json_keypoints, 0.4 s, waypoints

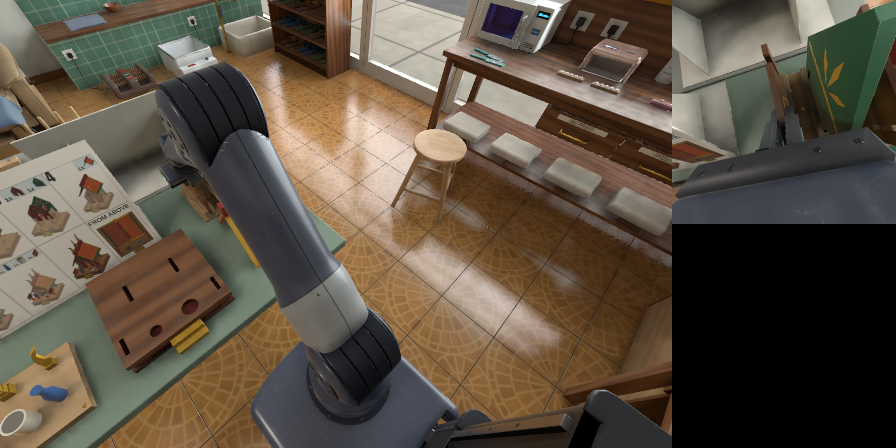R 705 -27 111, 57 -1 -82, -2 -100 0, 8. Base. Camera -5 101 684, 43 -43 -79, -70 -71 0
{"arm": {"points": [637.1, -25.9, 209.5, 705.7, -13.0, 110.9, 705.2, -40.7, 110.8]}, "base": [0.0, 0.0, 0.000]}

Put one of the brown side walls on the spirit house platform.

{"arm": {"points": [636.8, -25.9, 228.8, 705.3, -16.7, 130.3, 705.0, -36.7, 130.3]}, "base": [0.0, -0.2, 0.000]}
